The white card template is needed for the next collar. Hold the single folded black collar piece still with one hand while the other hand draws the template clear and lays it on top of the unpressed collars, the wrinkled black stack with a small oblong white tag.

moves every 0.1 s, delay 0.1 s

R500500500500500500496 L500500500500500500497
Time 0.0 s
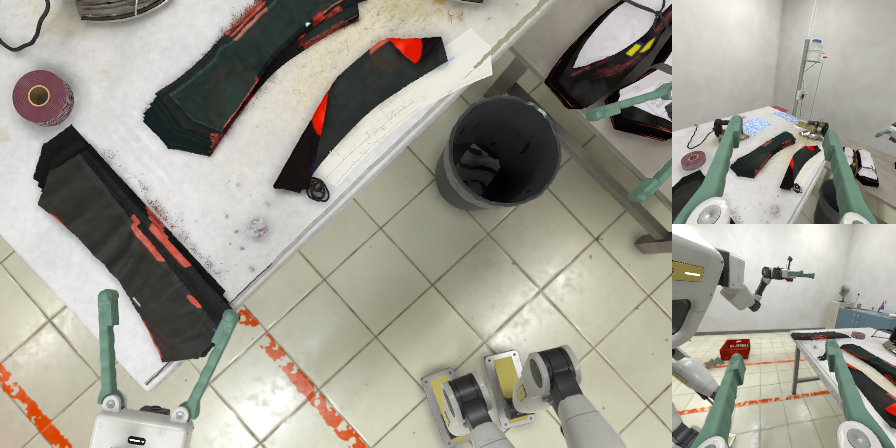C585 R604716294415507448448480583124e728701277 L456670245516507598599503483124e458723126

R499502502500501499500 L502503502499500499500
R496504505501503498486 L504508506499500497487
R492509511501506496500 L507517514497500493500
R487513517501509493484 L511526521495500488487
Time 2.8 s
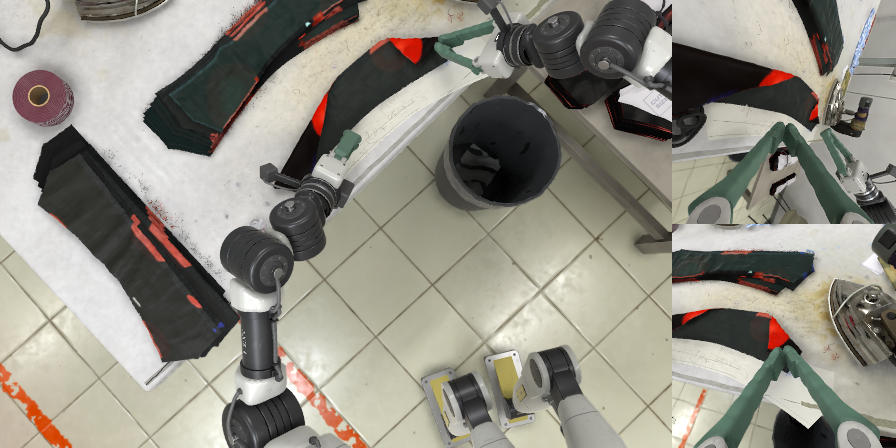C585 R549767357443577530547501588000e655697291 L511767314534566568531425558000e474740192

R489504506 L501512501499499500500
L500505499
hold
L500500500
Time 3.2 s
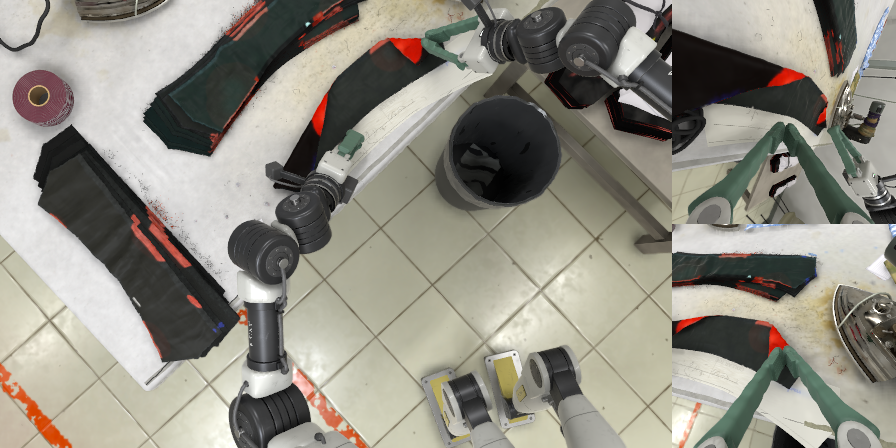C585 R545769359443577530547500588000e645696288 L512772315533567567530426560000e476742194

R500501500
R499503500 L500502500
R498507501 L500506499
R497511501 L500511499
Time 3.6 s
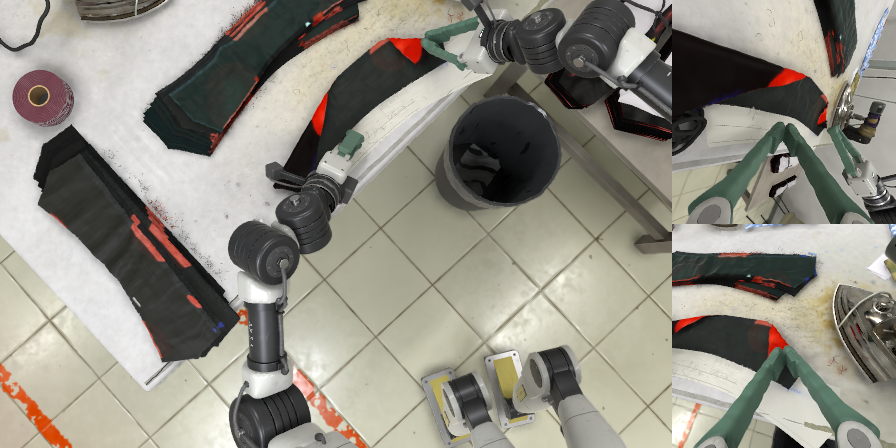C585 R545770360443577530547500588000e645697288 L512772315533567567530426560000e476742194

R496513501 L500513499
R497513501 L500513499
R497511501 L500511499
R498508500 L500507500
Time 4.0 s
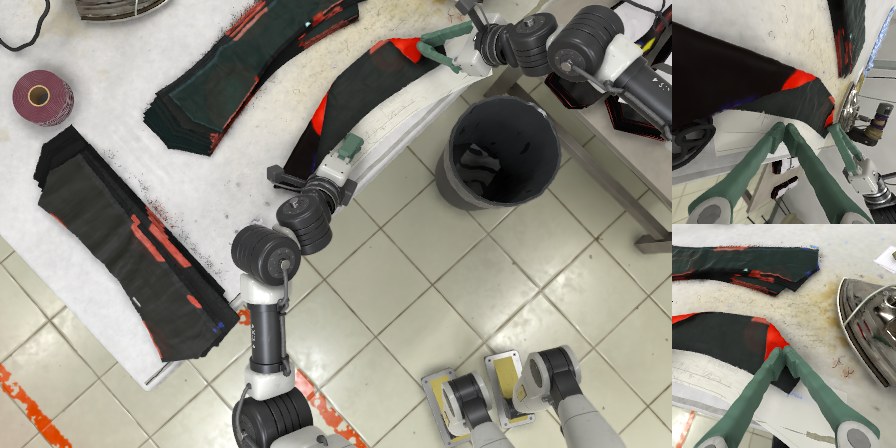C585 R544775360443577530547500588000e641699286 L512778314533567567530426560000e477743192

L500504500
hold
hold
hold
hold
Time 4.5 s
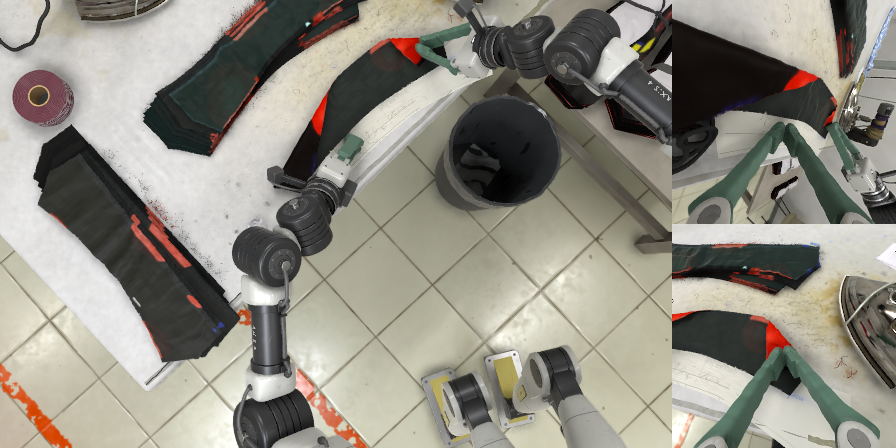C585 R543776360443576530547500588000e639699285 L512778314533567567529425560000e477744191

hold
R499501501
hold
hold
hold
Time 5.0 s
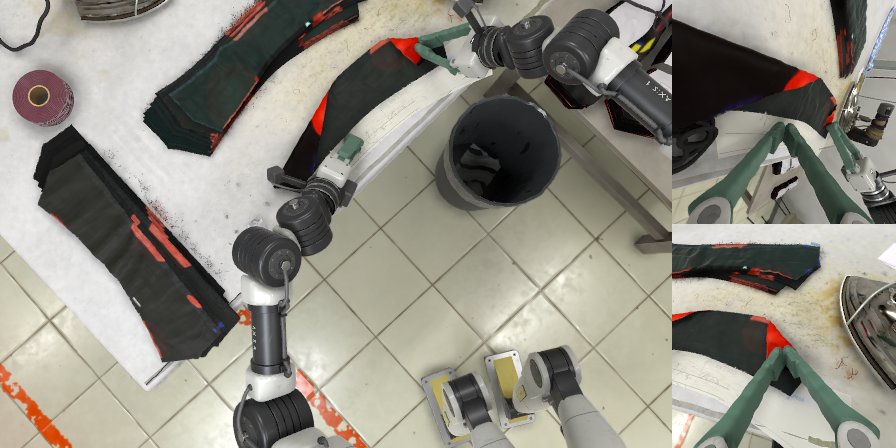C585 R543776360443576530547500588000e638699285 L512778314533567567529425560000e477744191

R500503501 L500503500
R500505501 L501503500
R500505500 L505503502
L510503505
L515503505500499500500
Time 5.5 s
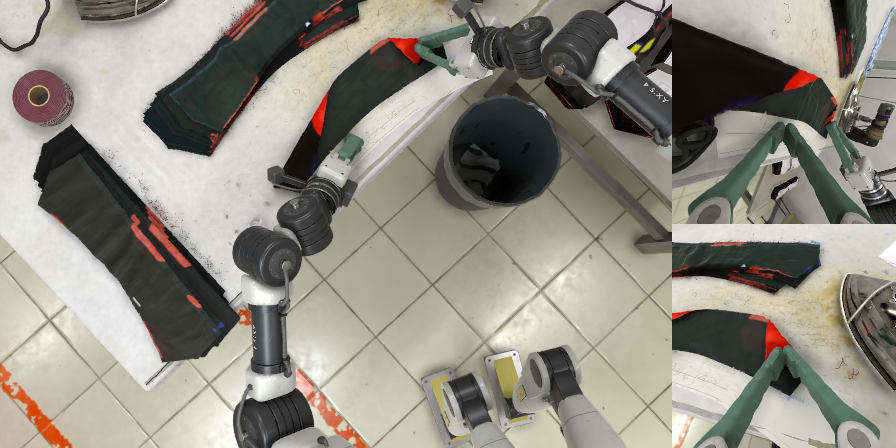C585 R543778360443576530547500588000e638700284 L512778315533567567529425560000e478744192

L517503503500497500500
L517502496499495500500
L516502490499492500500
L515502486500491500500
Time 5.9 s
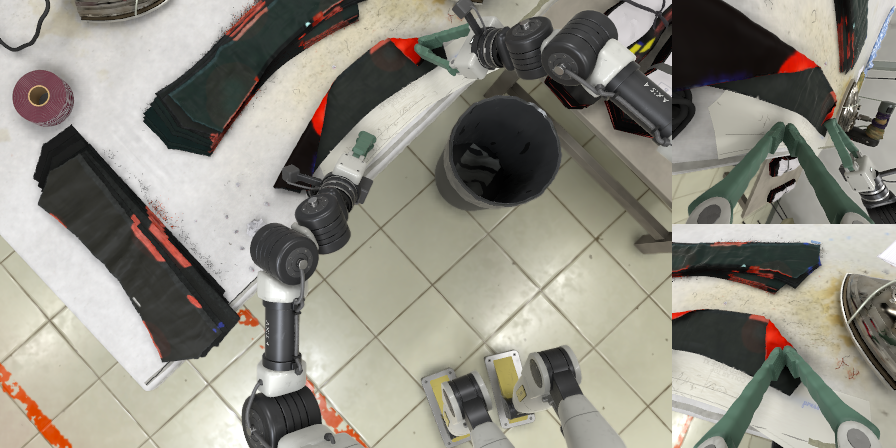C585 R543778360443576530547500588000e638700284 L518778315530567568527426561000e481746192

L514502485500491500500
L511503488500492500500e511513487
L508503491500494500500e510510490
hold
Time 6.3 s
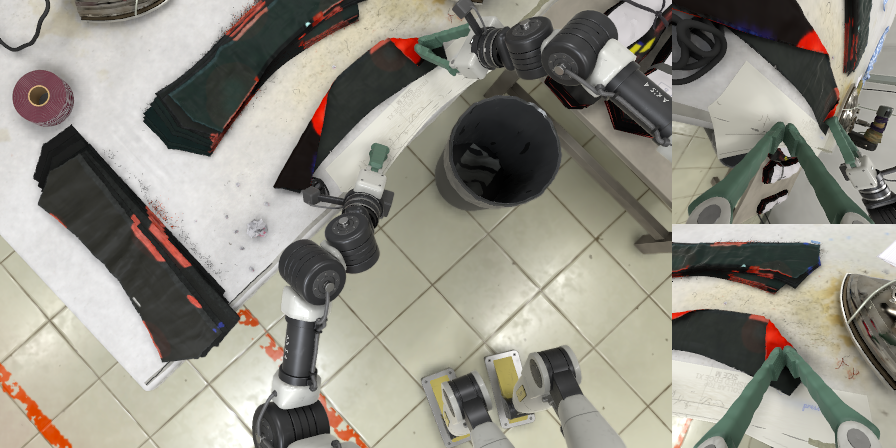C585 R543778360443576530547500588000e638700284 L524778310521567572519425564000e485752187

L502503498499499500500
hold
hold
R500502500 L501499499502500500510
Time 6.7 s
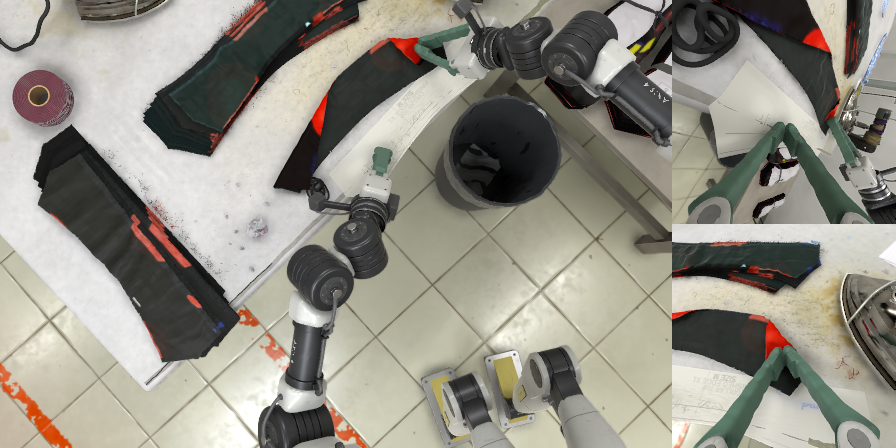C585 R543778360443576530547500588000e638700284 L525778309519567572517426565000e486753186

L501494499504501499513
R500503500 L502487497509502497500
L503483494513502496512
L506485485515501495500
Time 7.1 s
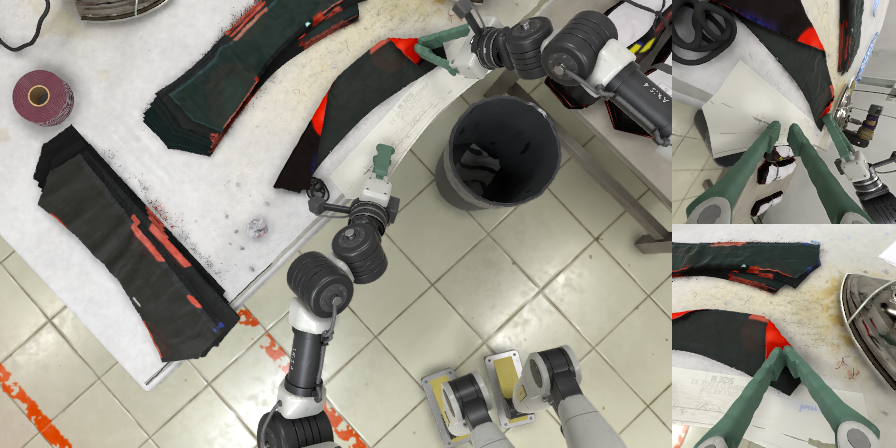C585 R543778360443576530547500588000e638700284 L526775308521562576517421559013e485754181

L508490477517500495508
L510494472518499495500
L509495471519499495507
L509496471519498495500
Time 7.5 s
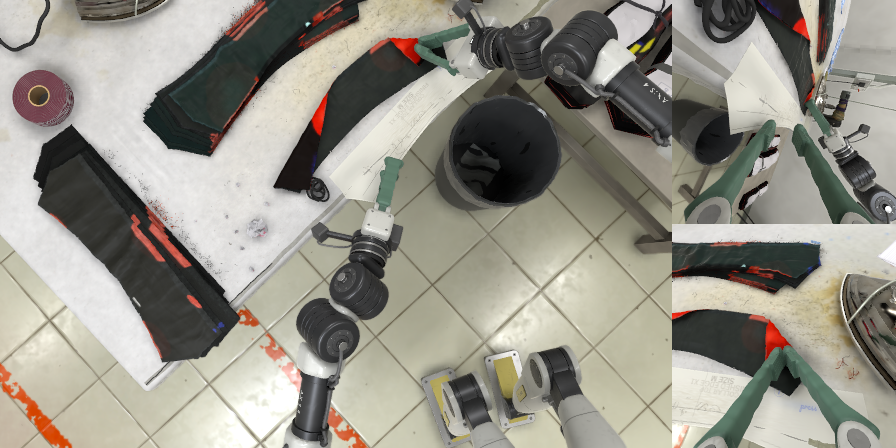C585 R543778360443576530547500588000e637700284 L529771299526541587511409540027e489760160

L508498472518497495503e534510447
L507508479515496496500
L503519487511494498500
L498525495507492499500
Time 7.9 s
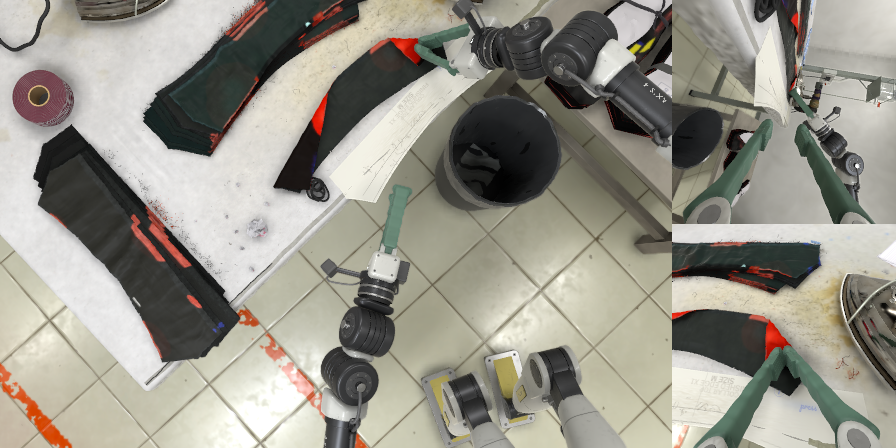C585 R543778360443576530547500588000e637700284 L532771288524517595504402517036e501764139

L494523502504492499492
L489515507501494499500
L485507511500495500488
L482502512500496500500
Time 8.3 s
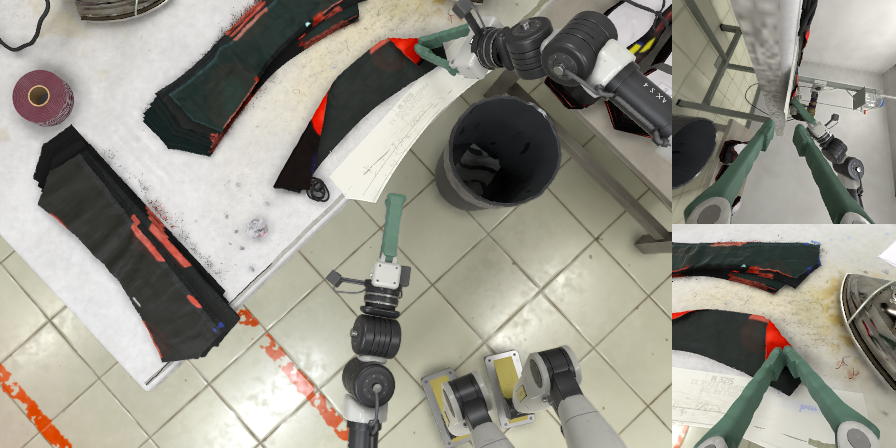C585 R543778360443576530547500588000e637700284 L530779288515510598501401510028e511767135

L483501511500497500496
L485501509500497500500
L488500508
L493500505499499500500
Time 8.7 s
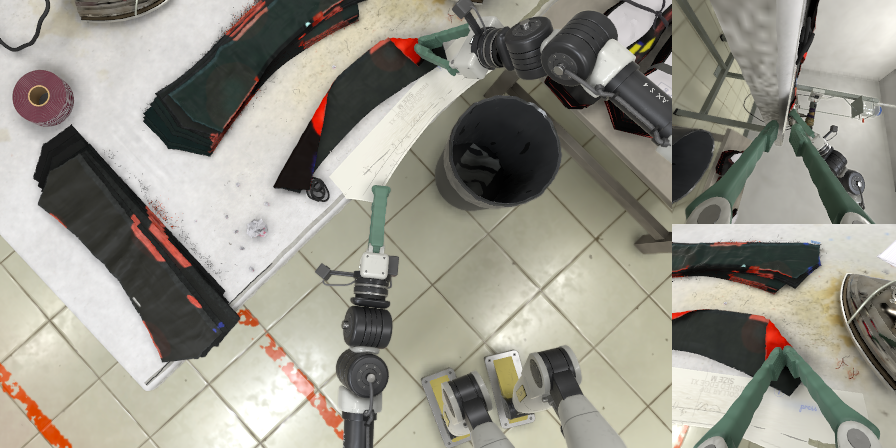C585 R543778360443576530547500588000e637700284 L523780292510510599501400510019e511767139

L497501502499499500500
hold
L501500500500500500482
hold
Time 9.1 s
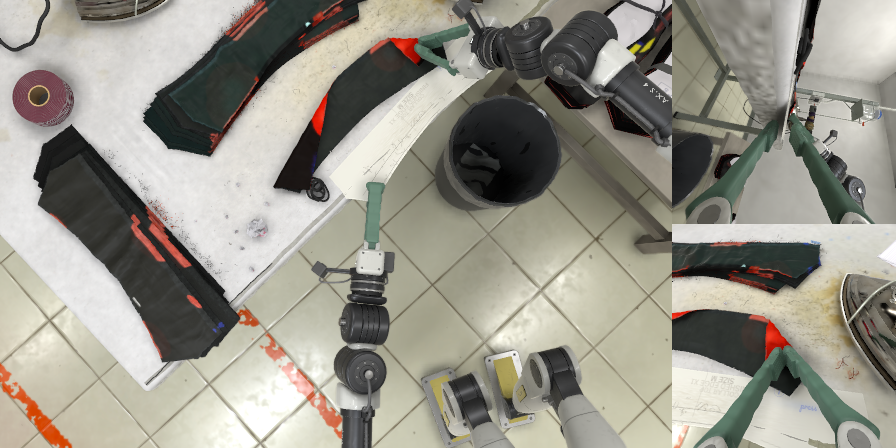C585 R543778360443576530547500588000e637700284 L521780294508511599501401511019e510767140

hold
hold
hold
hold
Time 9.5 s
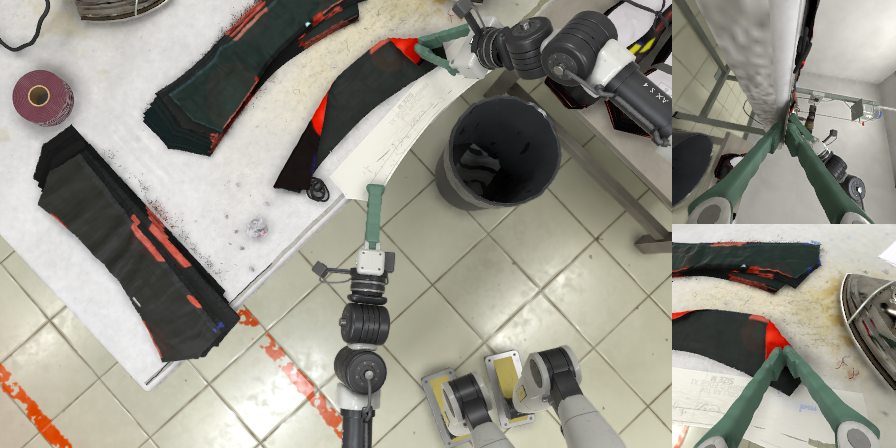C585 R543778360443576530547500588000e637700284 L521780293509511599501401510001e510767140

hold
hold
L504498496501500500500
L508494491503500500500
L509485488506500499500
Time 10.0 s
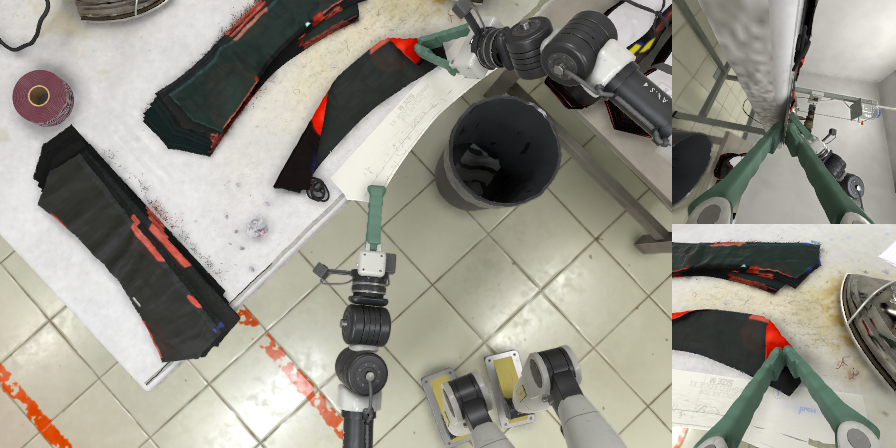C585 R543778360443576530547500588000e637700284 L523779292509509599501400509001e511767139

L507474487509501499500
L501466490512502499500
L496463494513502499500
L495471497511502499500
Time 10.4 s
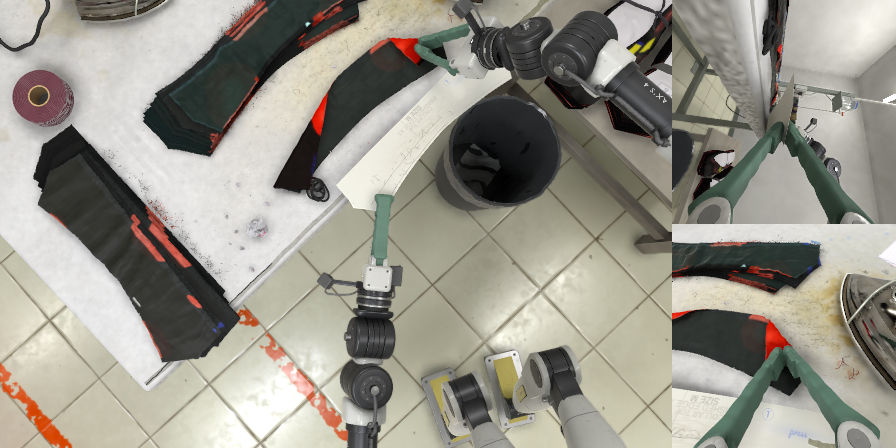C585 R543778360443576530547500588000e637700284 L524767287510495599500400495001e512766134

L496481498508502499500
L498491499
L499497500
hold
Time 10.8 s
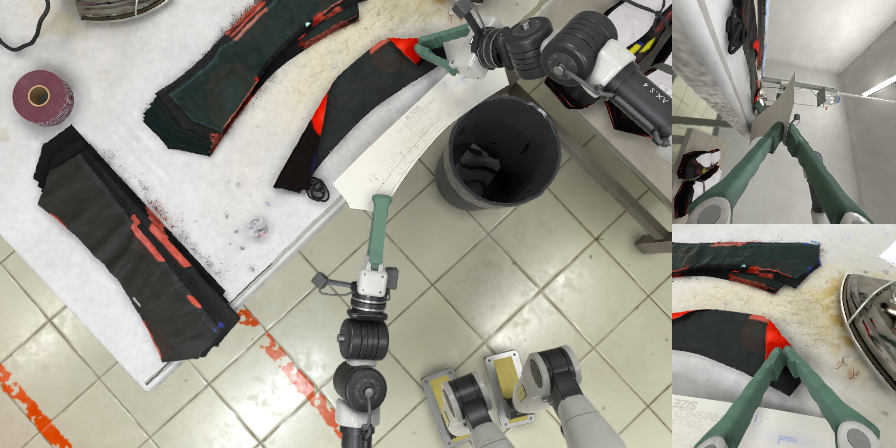C585 R543778360443576530547500588000e637700284 L523760286512486598498401486001e510766133

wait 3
L500501501
hold
L500501501
hold
hold
L497496499501500499500
L494491498502500499500
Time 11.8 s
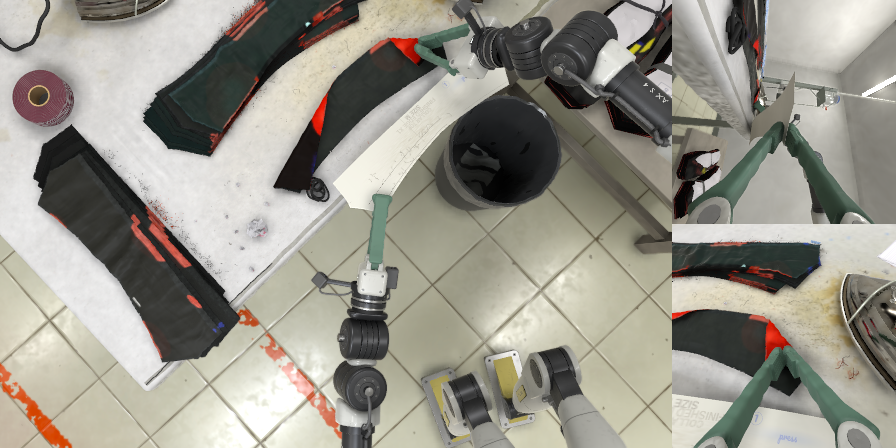C585 R543778360443576530547500588000e637700284 L523760287512486598498401486001e510766134

L489484497504501498500
L485476495505502496500
L479466493507503494500
L475459491509503493500
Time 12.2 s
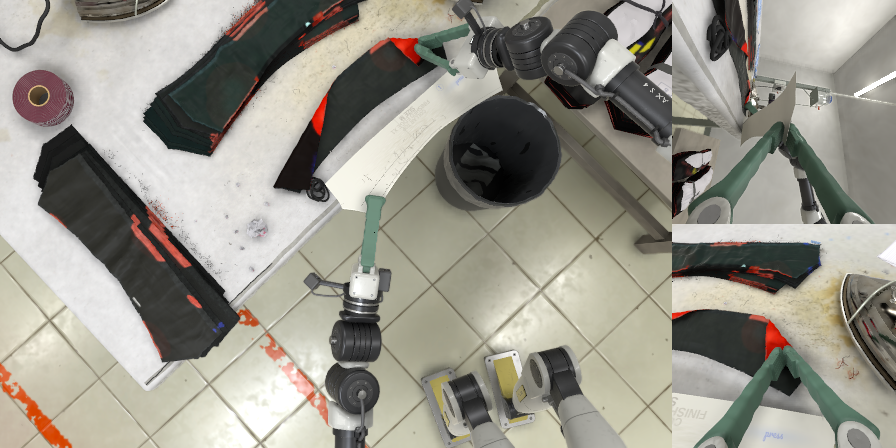C585 R543778360443576530547500588000e637700284 L519753285513481597495402481001e507765133

L473455490510504493500
L473454490510504493500
L472454490509504492500
L471454489509504492500e489496501
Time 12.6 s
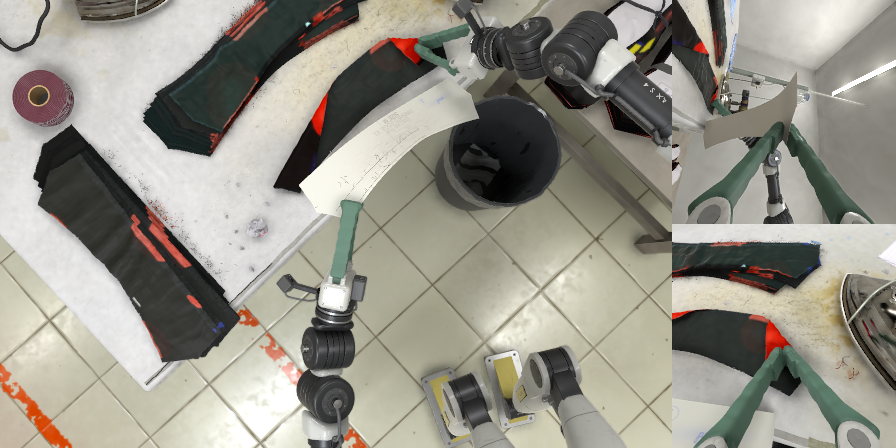C585 R543778360443576530547500588000e637700284 L508735281516467593483406470001e499761131

L469456489509502493500
L467459490509499494500
L464467490507492496500
L462476491504486498500
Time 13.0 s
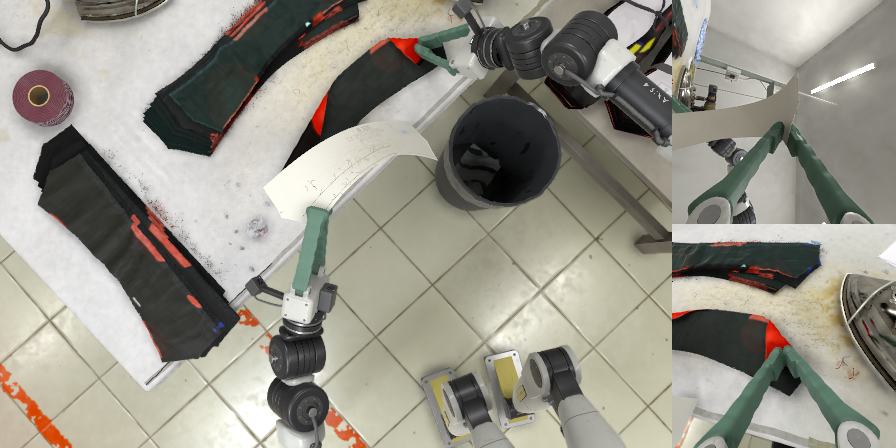C585 R543778360443576530547500588000e638700284 L495716276514454588473413459001e495759131

L464485492501483500500
L467491494500481501500
L469494494499481501500
L470494494499481500500
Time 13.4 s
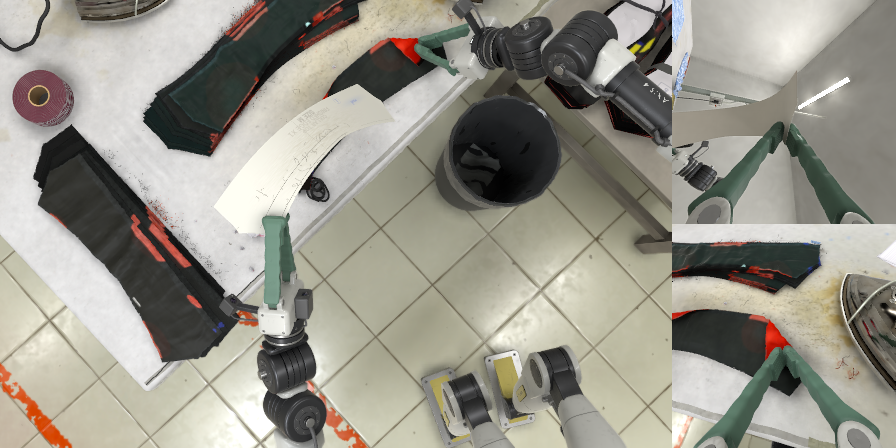C585 R543778360443576530547500588000e638700284 L480708272494452587483414451001e499761131

L469494494499481500500
L469495494499481500500
L470497494499481500500
L470497493499481500500
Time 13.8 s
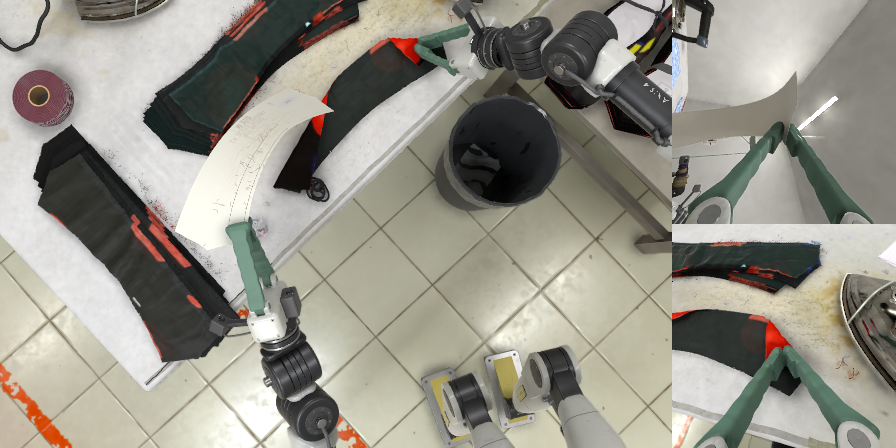C585 R543778360443576530547500588000e638700284 L466706270471453584497413450001e507765134

L470497493498481500500
L469498493498481500500
L469500493499481500500
L470501493499481500500
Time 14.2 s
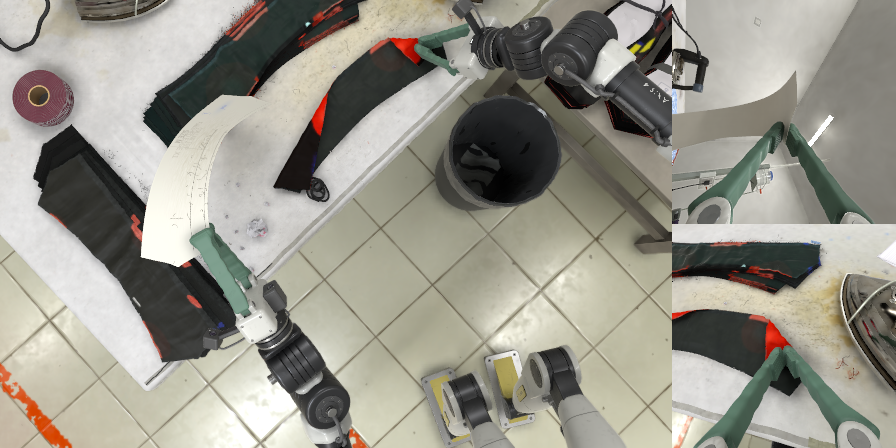C585 R543778360443576530547500588000e638700284 L454704266450455574511412454001e515769142

L470502493498481500500
L470502493498481500500
L470503493498481499500
L471503493499481499500
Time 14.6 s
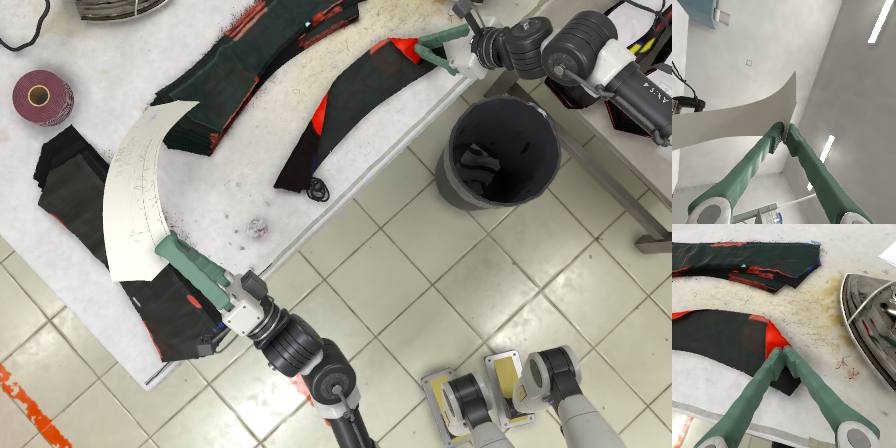C585 R543778360443576530547500588000e638700284 L441705263431456558523411461001e521772155

L471504492499481499500
L471505492498481499500
L473508491497481498500
L477514490496482497500
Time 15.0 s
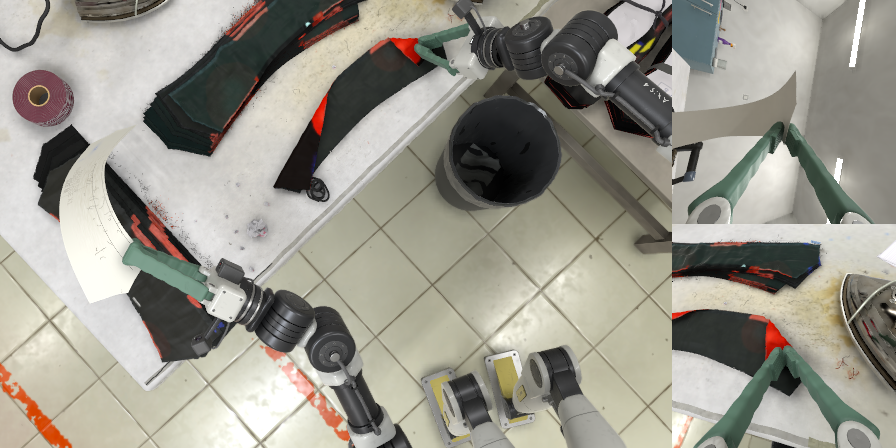C585 R543778360443576530547500588000e638700284 L428707260418458538532410470001e526771171

L487523489495486494500
L497531489494489492500
L505537488493493491500
L509538487493495490500
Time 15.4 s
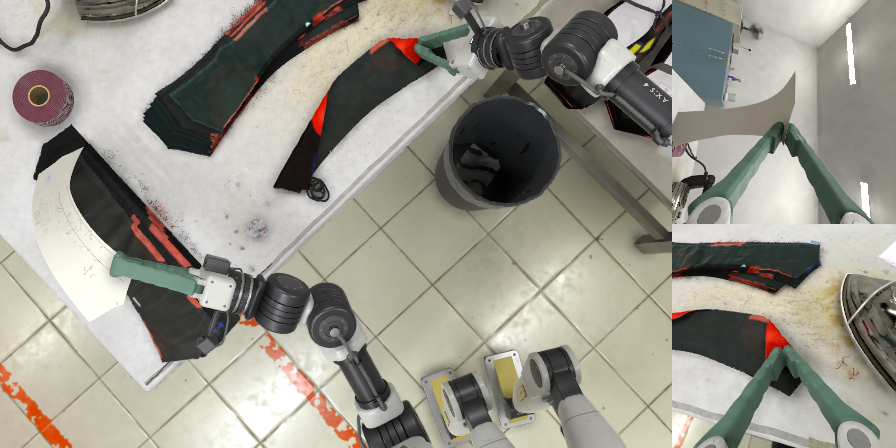C585 R543778360443576530547500588000e638700284 L422716255408467522530406484001e531770180

L512538484494497490500
L514538484495498490500e518503482
L515539482496499491500e512503476
L515538482497499491500e514503477
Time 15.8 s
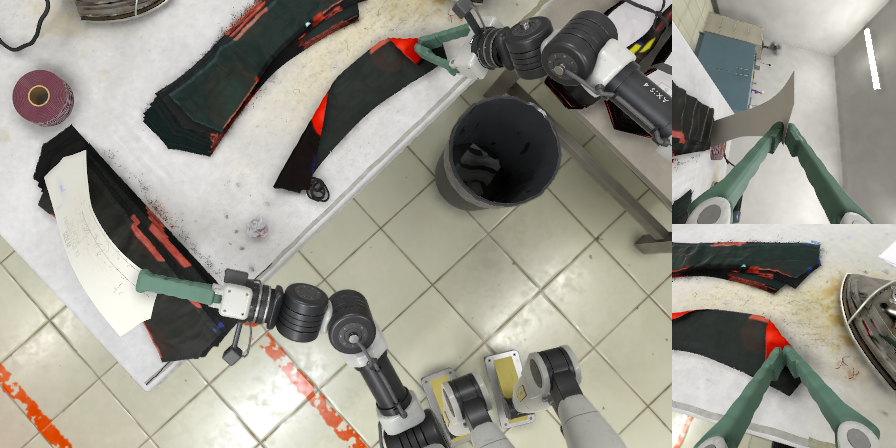C585 R543778360443576530547500588000e638700284 L427732249404482520517402494001e540771174

L514539483497499490500
L513538484497500490500e512501480
L512539486497500490500e504501478
L511539487497500489500e505500483
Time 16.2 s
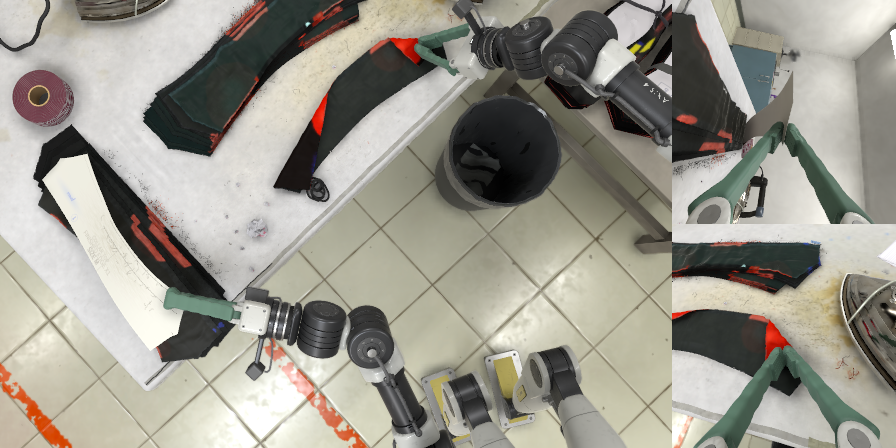C585 R543778360443576530547500588000e638700284 L433748241402497520503400499001e546772165

L509538489497500489500
L509535492498500490500
L506531494498500491500
L504525496499500493500e499500494
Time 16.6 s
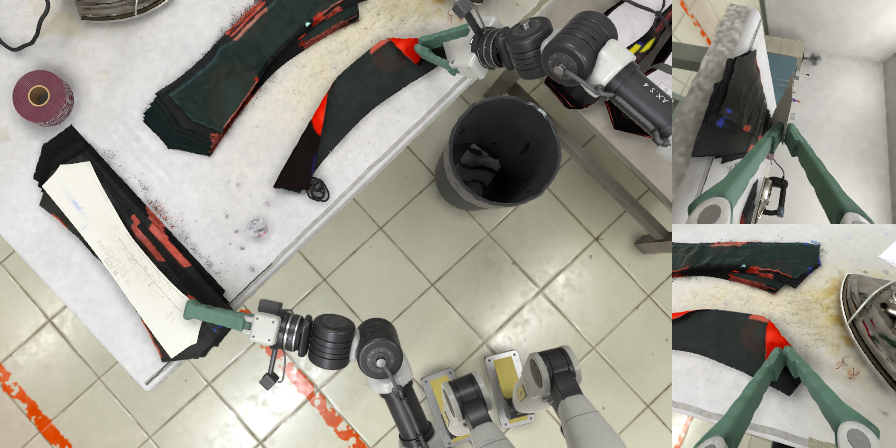C585 R543778360443576530547500588000e637700284 L438764236403512520488401502001e549772158

L502519497499500495500e492501494
L501514498499500496500e491501495
Le495501498
L500502500
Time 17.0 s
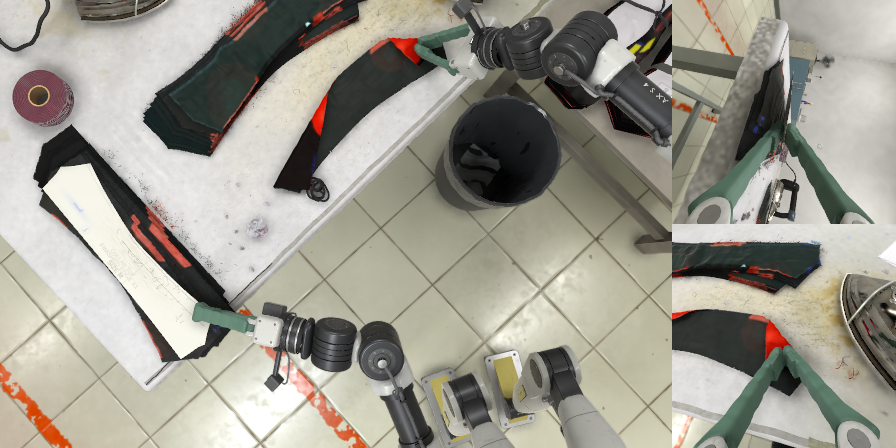C585 R543778360443576530547500588000e638700284 L439773234404520520480402504001e547772156

hold
hold
L500497501499500499520
L500494501499500498500
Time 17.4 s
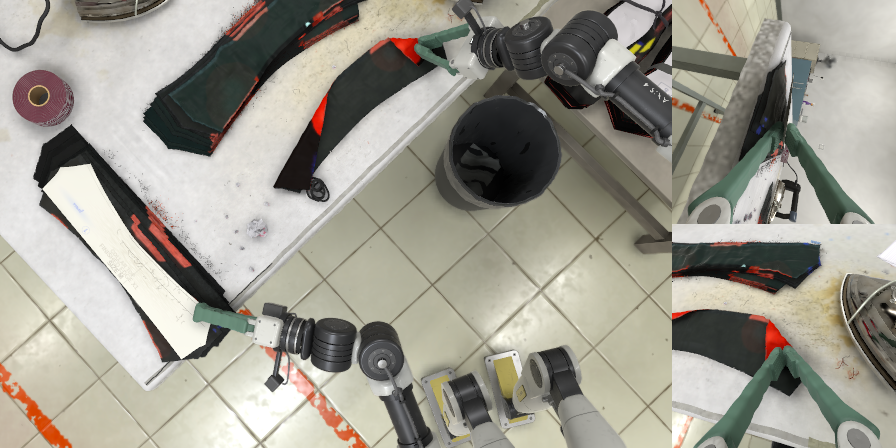C585 R543778360443576530547500588000e638700284 L439773234404521520480402504001e547772156

hold
R500502500 L499499501500500499515
R500498500 L498500506500501499500
R501493500 L496499513500503499500
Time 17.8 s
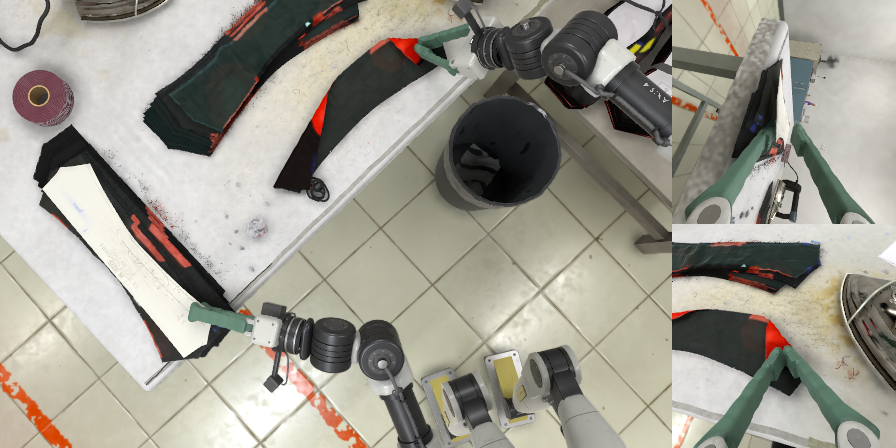C585 R543778360443576530547500588000e638700284 L439771235405523520478403505023e547772157

R501484500 L495498521499506498500
R502477499500500500514 L494497527499508497504
R505472497 L494497531499509496500
R509471495500500500531 L495496533499510497510
